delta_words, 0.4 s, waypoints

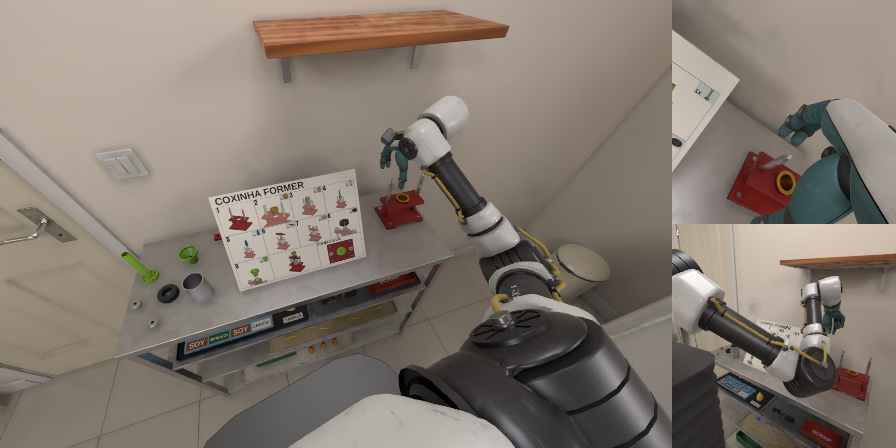R 159 409 554, 0 100 1, -30 -1 95, 81, tips 15 -1 125, 24 95 125, 6 95 125, -10 40 66, -21 40 59. Base. Head -27 48. Camera 698, 0 75 67, 100 0 0

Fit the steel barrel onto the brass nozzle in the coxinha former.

R left 8 up 8 near 10 tipaway 0 open 1t500500500i500500500m500500500r500500500l500500499
